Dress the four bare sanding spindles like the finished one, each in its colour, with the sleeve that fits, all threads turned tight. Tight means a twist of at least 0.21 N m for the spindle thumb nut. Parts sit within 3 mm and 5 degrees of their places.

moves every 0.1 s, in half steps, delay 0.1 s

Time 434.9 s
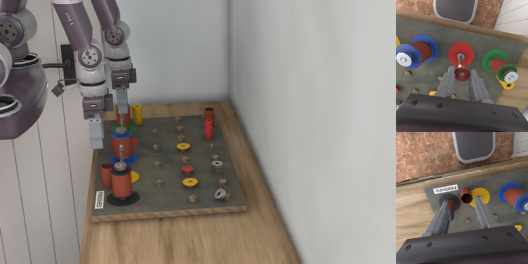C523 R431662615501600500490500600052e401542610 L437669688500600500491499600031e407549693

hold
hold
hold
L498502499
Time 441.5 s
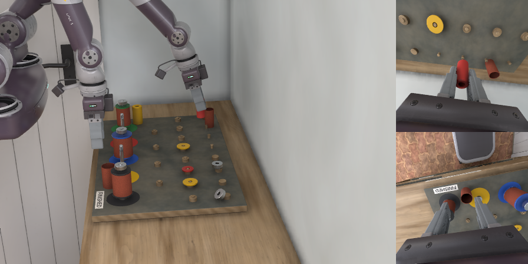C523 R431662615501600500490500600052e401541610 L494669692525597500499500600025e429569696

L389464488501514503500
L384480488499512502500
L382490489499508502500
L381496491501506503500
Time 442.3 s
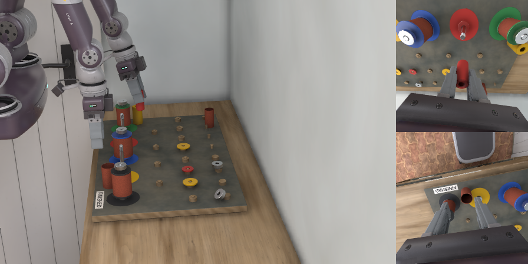C523 R431662615501600500490500600052e401542610 L448662688525597497512500599025e402545694

L439500494501504503500
L464500495
L483500497499502502500
hold
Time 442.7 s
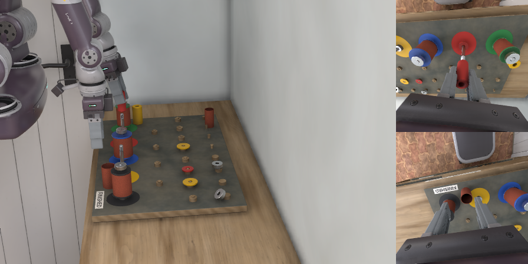C523 R431662615501600500490500600052e401542610 L437662687524597497515500599025e394543694

hold
hold
hold
L497504501
L497510501
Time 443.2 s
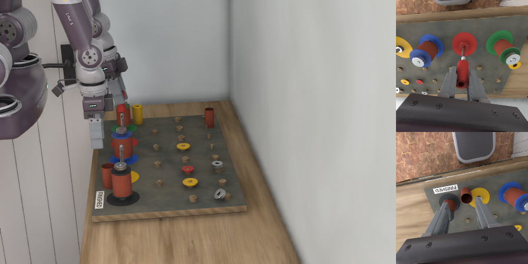C523 R431662615501600500490500600052e401542610 L437662687523597496515500599025e394542694

L500510500
L500510500
L497510501
Re502500501 L497514501e500516500
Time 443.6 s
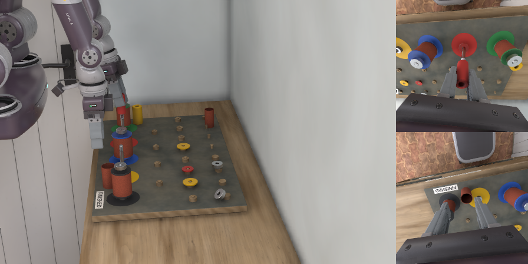C523 R431662615501600500490500600052e401542610 L437664687523597496515500599025e396544694

L500528500
L497544501
L497552501
L498554499
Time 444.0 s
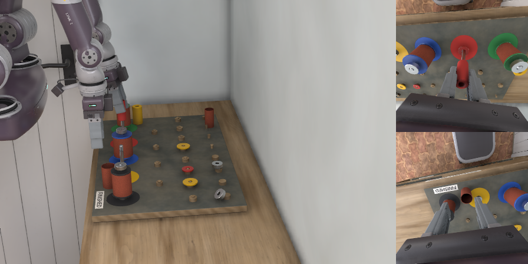C523 R431662615501600500490500600052e401541610 L437670687523597496515500599025e399549693

L500552500
L500548500
L497534501
L497518501
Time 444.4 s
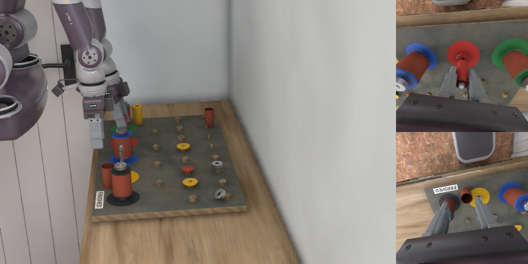C523 R431662615501600500490500600052e401541610 L437681687523597496515500599025e407558692

L498506499
Le411530513
Le411530513
Le410530515
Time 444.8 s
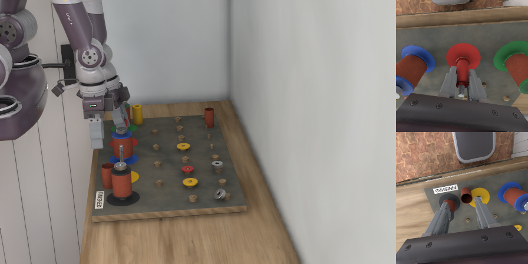C523 R431662615501600500490500600052e402541610 L437684687524597496515500599025e409560692

hold
hold
L497500501500500500510
L497500501500500500509
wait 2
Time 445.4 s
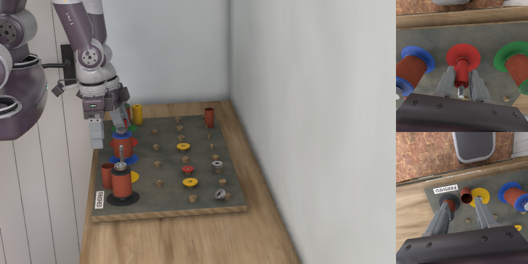C523 R431662615501600500490500600052e402541610 L437684687523597496515500599034e409560692

L498492499
L498468499
L499442502
Re498500499 L504422505500498500500e460438509
L512412507
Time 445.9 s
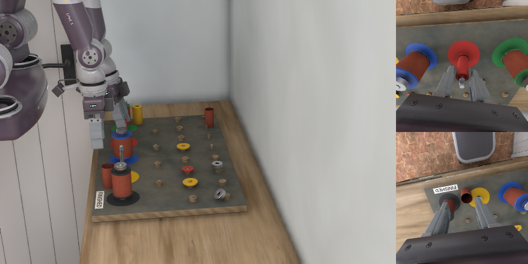C523 R431662615501600500490500600052e402541610 L437678687523597496515500599034e405555692

L510432506502498501500
L505468503
Le542478492
Le553480492
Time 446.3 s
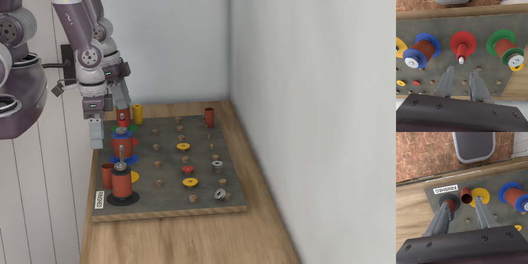C523 R431662615501600500490500600052e401542610 L439665688523597497514500599034e398545694

Le538484494
L501498503500498500509
L512496507500496500500
L522494510500496500500
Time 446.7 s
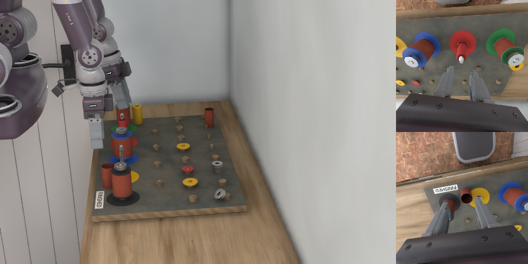C523 R431662615501600500490500600052e401542610 L440665688523597497513500599035e398546694

L525494512501496498500
L527494513501494498500
L524494514500494500500
L526492511498496499500
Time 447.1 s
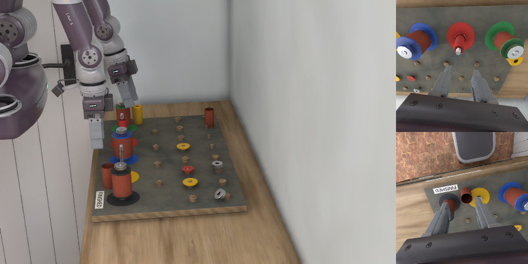C523 R431662615501600500490500600052e401542610 L445665690524597498510500600043e400546695

L528492512498496499500
L545494522500492500500
L576496537503488499500
L599498548503486499500
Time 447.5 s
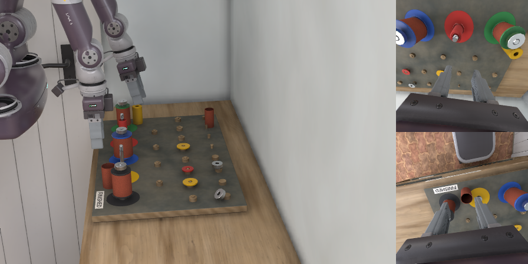C523 R431662615501600500490500600052e401542610 L452663693523597498506500600043e403547697

L607498551501486498500
L605500550498488499500
L606502548501490498500
L605508547501492498500
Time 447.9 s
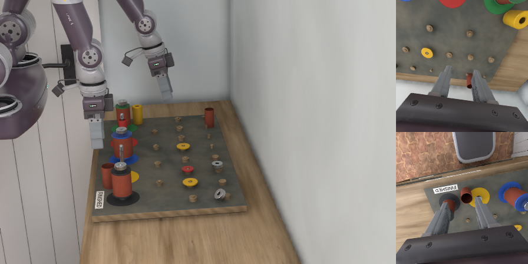C523 R431662615501600500490500600052e401541610 L474664703523597501496500600043e415554701

L605514547501492498500
L593528543
L578542536502496497500
L555548525
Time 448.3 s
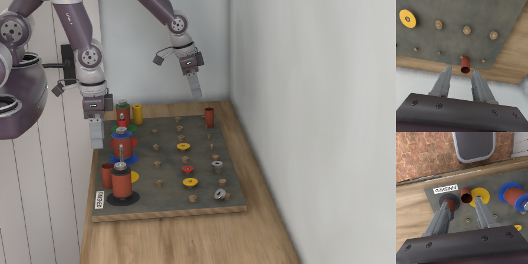C523 R431662615501600500490500600052e401541610 L493666711522597502492500600043e428567706

L528540512
L510526503
hold
hold
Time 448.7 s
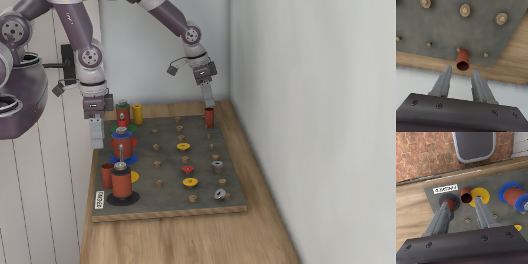C523 R431662615501600500490500600052e401541610 L503676716523597503490500600043e433578708

hold
L497502501
L497520501
L497540501
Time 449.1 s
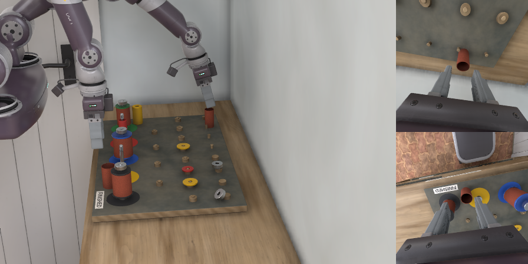C523 R431662615501600500490500600052e401541610 L503676716524597503490499600043e433578708

L497548501
L498546499
L498532499
L498518499
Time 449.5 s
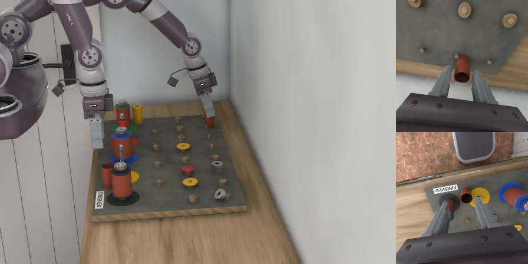C523 R431662615501600500490500600052e401541610 L503686716523597503490499600043e436585708

hold
hold
hold
L497498501500500500482
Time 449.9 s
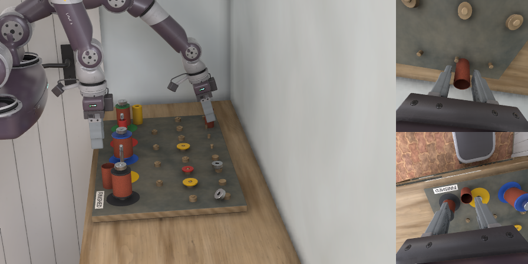C523 R431662615501600500490500600052e401541610 L503688716524597503490499600043e436587708

hold
hold
hold
L498484499
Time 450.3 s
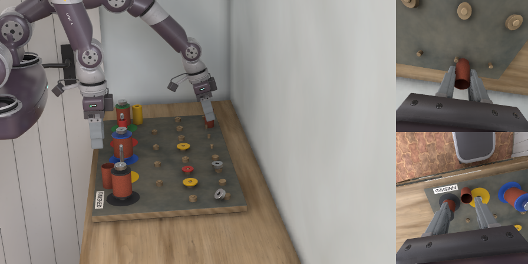C523 R431662615501600500490500600052e401541610 L503688716524597503490499600029e436587708

L497460498
L487432495
L472412488
L452410479
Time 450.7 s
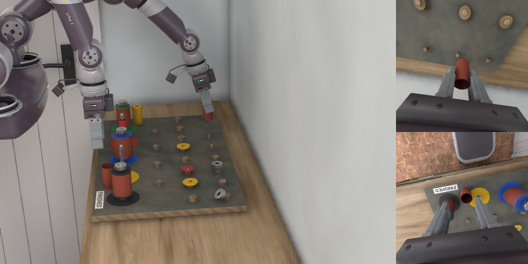C523 R431662615501600500490500600052e401541610 L502681716524597503490499600029e434581708

L432422470499502502500
L415444462499504502500
L406462459499506502500
L401476456499506502500
